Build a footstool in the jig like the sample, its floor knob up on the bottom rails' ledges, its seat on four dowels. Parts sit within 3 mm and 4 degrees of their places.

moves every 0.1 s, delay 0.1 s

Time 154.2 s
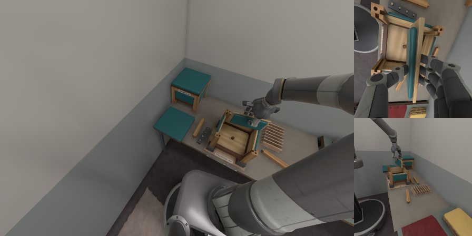C554 R611650357507598518533480592018t500479674i530520677m500520677r470520677e578527267 E519555

R502500501 B499500514
B501499532
R498499500 B501499548
B500499555
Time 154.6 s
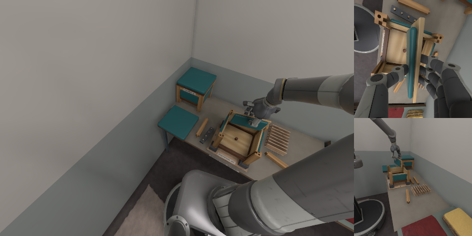C554 R612650357506598519534480592018t500479674i530520677m500520677r470520677e578527268 E519555

B500499553
B500499542
B500499524
R501500500
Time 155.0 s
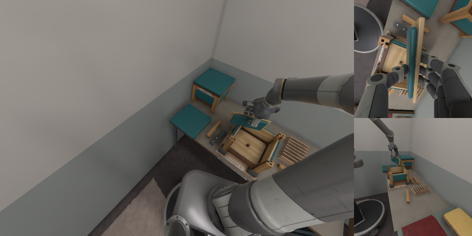C554 R611650357507598518533481592018t500479674i530520677m500520677r470520677e579527267 E519555

R502500499
hold
hold
R499499500
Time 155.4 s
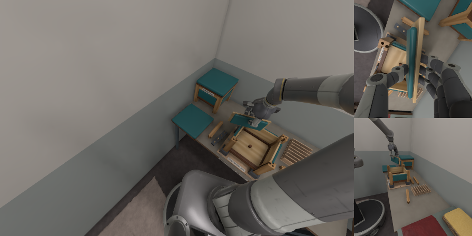C554 R612650356506598518534481592018t500479674i530520677m500520677r470520677e579527267 E519555

hold
hold
B500500500 E498500
E482498
Rr500485494 E454495
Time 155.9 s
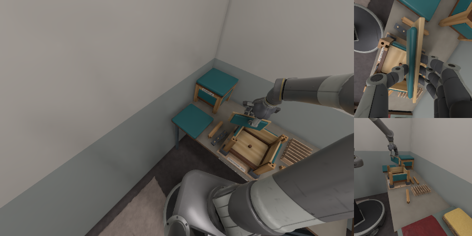C554 R611650357506598518533481592018t500479674i530520677m500520677r470520677e578527267 E518555

E419491
E390487
E373485
E372485
